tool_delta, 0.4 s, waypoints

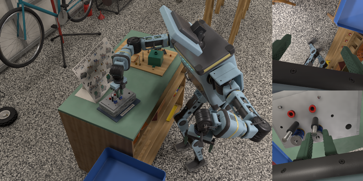R -154 1275 1258, 0 100 0, 65 0 76, 22. L 265 1142 755, 0 100 0, -91 0 41, 110. Base. Camera 1399, -3 70 71, 100 4 0

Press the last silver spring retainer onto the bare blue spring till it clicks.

R500500498500500500491 L500500500 B500500500
